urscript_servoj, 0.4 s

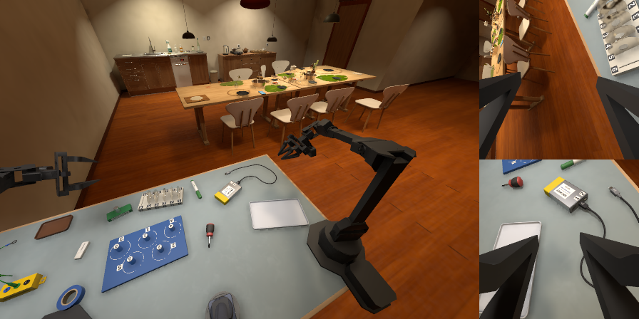R joints -13 5 102 50 89 79, 420 -395 1006, -1 78 -62, 98 -11 -15, 36. L joints -8 4 101 64 63 21, 515 369 1045, 44 -75 -49, -58 18 -79, 66. Camera -79 -26 1478, 73 -23 -64, -30 -95 0
servoj([-0.2297, 0.0842, 1.7880, 0.8663, 1.5615, 1.3831]) # right
rq_move(116) # right
servoj([-0.1407, 0.0654, 1.7683, 1.1182, 1.1054, 0.3712]) # left
rq_move(0) # left

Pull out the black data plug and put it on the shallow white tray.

servoj([-0.0878, 0.2271, 1.6363, 0.7764, 1.5190, 1.3541]) # right
servoj([0.0932, 0.1870, 1.6599, 1.0986, 1.0087, 0.1064]) # left
